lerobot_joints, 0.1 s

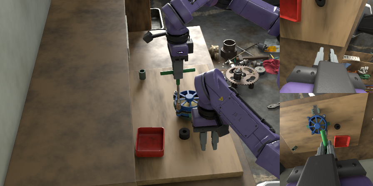R joints 118 18 88 81 -21 -124 -79, 489 -26 223, 1 1 -100, -11 99 1, 11. L joints 112 59 87 120 -31 -121 16, 416 201 131, 0 0 -100, -100 -6 0, 21. Torso joints 607. Base. Camera 538 1027 982, 6 -78 -62, -100 -2 -7
{"right_j1.pos": 118.2, "right_j2.pos": 18.5, "right_j3.pos": 87.9, "right_j4.pos": 80.6, "right_j5.pos": -21.1, "right_j6.pos": -124.4, "right_j7.pos": -78.6, "right_grip.pos": 12, "left_j1.pos": 111.7, "left_j2.pos": 58.6, "left_j3.pos": 86.9, "left_j4.pos": 119.6, "left_j5.pos": -31.2, "left_j6.pos": -121.0, "left_j7.pos": 16.4, "left_grip.pos": 22, "t1.pos": 606.8, "forward.pos": 0.0, "left.pos": 0.0, "turn_left.pos": 0.0}

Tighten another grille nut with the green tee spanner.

{"right_j1.pos": 118.4, "right_j2.pos": 18.3, "right_j3.pos": 86.9, "right_j4.pos": 80.8, "right_j5.pos": -21.4, "right_j6.pos": -123.7, "right_j7.pos": -77.1, "right_grip.pos": 0, "left_j1.pos": 111.7, "left_j2.pos": 58.6, "left_j3.pos": 86.9, "left_j4.pos": 119.6, "left_j5.pos": -31.2, "left_j6.pos": -121.0, "left_j7.pos": 16.4, "left_grip.pos": 22, "t1.pos": 606.9, "forward.pos": -0.2, "left.pos": 0.0, "turn_left.pos": 0.0}
